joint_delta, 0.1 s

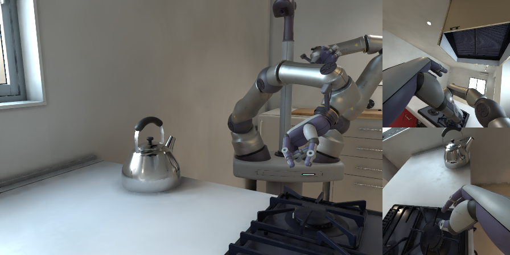R joints -29 60 45 118 -88 -5, 662 -64 130, 76 -11 -64, -41 -85 -33, 4, tips 15 32 137, 24 70 139, 6 33 85, -11 28 72. L joints -103 -17 139 85 -93 -32, 227 60 393, 77 -57 -28, -59 -49 -64, 106, tips 17 12 136, 28 -115 137, 6 -116 138, -18 -116 134. Camera 1460 -223 361, -97 -15 -17, -15 99 -2

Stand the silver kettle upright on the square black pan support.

R500500499500500500569t501464501i503534501m500563554r497546561
